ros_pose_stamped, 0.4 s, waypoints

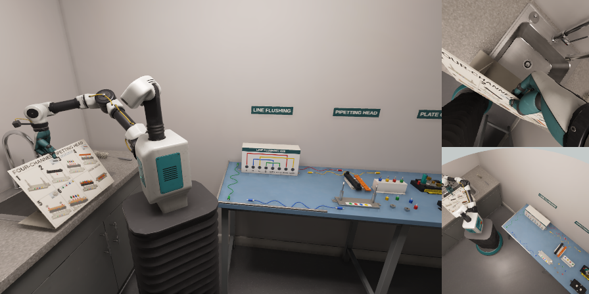R 398 -442 327, -48 43 -77, 59 -48 -64, 0, tips 15 39 124, 21 52 126, 4 52 123, -12 51 122, -27 51 108. Base. Camera 222 843 746, -49 -80 -34, -86 52 0
pose: {position: {x: 0.3984, y: -0.4422, z: 0.3268}, orientation: {x: -0.851, y: -0.399, z: 0.134, w: 0.315}}
gripper: {position: 0.0000}
thumb: {thumb_x: 0.0151, thumb_y: 0.0394, thumb_z: 0.1237}
index: {index_x: 0.0211, index_y: 0.0517, index_z: 0.1260}
middle: {middle_x: 0.0040, middle_y: 0.0523, middle_z: 0.1232}
ring: {ring_x: -0.0124, ring_y: 0.0513, ring_z: 0.1216}
little: {little_x: -0.0275, little_y: 0.0508, little_z: 0.1083}
base: {forward: 0.0000, left: 0.0000, turn_left: 0.000}

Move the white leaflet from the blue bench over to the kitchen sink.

pose: {position: {x: 0.3977, y: -0.4418, z: 0.3227}, orientation: {x: -0.850, y: -0.398, z: 0.136, w: 0.316}}
gripper: {position: 0.0005}
thumb: {thumb_x: 0.0185, thumb_y: 0.0705, thumb_z: 0.1077}
index: {index_x: 0.0188, index_y: 0.0287, index_z: 0.1149}
middle: {middle_x: 0.0045, middle_y: 0.0492, middle_z: 0.1219}
ring: {ring_x: -0.0117, ring_y: 0.0469, ring_z: 0.1196}
base: {forward: -0.0001, left: 0.0001, turn_left: 0.000}
